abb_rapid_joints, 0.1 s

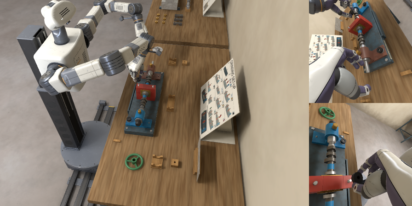R joints 115 -1 -109 81 -53 112 15, 445 1 189, 1 0 -100, -50 -86 0, 13, tips 15 27 124, 15 65 126, 7 45 65, -10 42 57, -21 41 52. L joints 100 90 -84 122 115 -68 -50, 420 322 207, 25 7 -97, -24 97 1, 48, tips 15 -15 124, 24 -78 125, 6 -78 125, -10 -41 66, -22 -39 60. Torso joints 636. Base. Camera 691 -1043 1145, -10 67 -74, 99 14 0
T_ROB_R: MoveAbsJ [114.5,-1.5,-109.3,80.5,-52.6,111.9,15.3], vmax, fine, tool0;
T_ROB_R: g_MoveTo 12.7;
T_ROB_R: Set_thumb [15.3,27.1,124.5];
T_ROB_R: Set_index [15.3,65.2,125.8];
T_ROB_R: Set_middle [6.5,44.6,65.0];
T_ROB_R: Set_ring [-10.0,42.0,57.3];
T_ROB_R: Set_little [-21.4,40.8,52.2];
T_ROB_L: MoveAbsJ [99.6,90.0,-83.6,121.7,114.8,-68.0,-49.9], vmax, fine, tool0;
T_ROB_L: g_MoveTo 47.8;
T_ROB_L: Set_thumb [15.5,-15.3,124.3];
T_ROB_L: Set_index [23.6,-78.2,125.0];
T_ROB_L: Set_middle [6.3,-78.0,125.3];
T_ROB_L: Set_ring [-9.8,-40.6,66.4];
T_ROB_L: Set_little [-21.5,-38.8,59.6];
Set_torso [636.3];
Set_base [0.0,0.0,0.0];

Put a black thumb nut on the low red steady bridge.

T_ROB_R: MoveAbsJ [114.3,-1.4,-109.5,80.7,-52.7,111.7,15.3], vmax, fine, tool0;
T_ROB_R: g_MoveTo 0.0;
T_ROB_R: Set_thumb [15.9,33.6,123.2];
T_ROB_R: Set_index [16.4,57.7,123.8];
T_ROB_R: Set_middle [6.5,44.7,64.7];
T_ROB_R: Set_ring [-10.1,42.0,57.1];
T_ROB_R: Set_little [-20.9,40.7,52.2];
T_ROB_L: MoveAbsJ [99.6,90.0,-83.6,121.8,114.8,-68.0,-49.8], vmax, fine, tool0;
T_ROB_L: g_MoveTo 48.1;
T_ROB_L: Set_thumb [15.5,-15.4,124.4];
T_ROB_L: Set_index [23.6,-78.0,125.0];
T_ROB_L: Set_ring [-9.8,-40.7,66.5];
T_ROB_L: Set_little [-21.3,-38.7,59.6];
Set_base [0.0,-0.2,0.0];
